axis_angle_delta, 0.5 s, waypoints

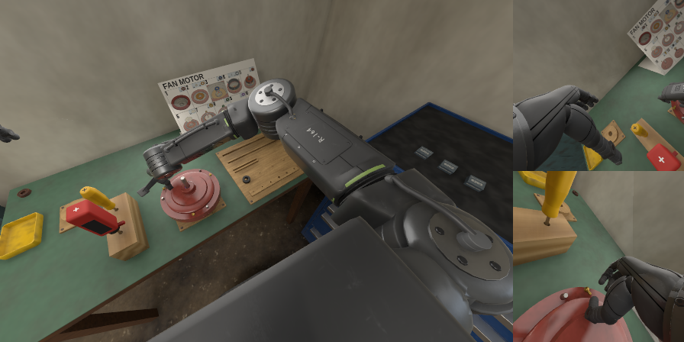R 542 102 69, -1 0 -100, 89 45 0, 14, tips 15 20 91, 14 58 92, 6 36 63, -9 34 55, -18 33 50. L 502 271 348, 0 0 -100, -100 0 0, 81, tips 13 10 103, 18 -89 104, 3 -90 105, -11 -90 102, -24 -88 86. Base. Camera 120 -32 567, 53 -28 -80, -46 -89 0

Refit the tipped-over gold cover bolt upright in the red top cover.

right position: -0.2 0.7 -0.5; rotation: -0.12 0.40 -0.91 18.8; gripper: 0.7; thumb: 0.0 0.6 0.0; index: 0.1 -0.5 0.0; middle: 0.0 0.0 -0.1; ring: 0.0 -0.1 -0.1; little: 0.0 -0.1 0.0
left position: 0.0 0.0 0.0
base: 0.0 0.0 0.0
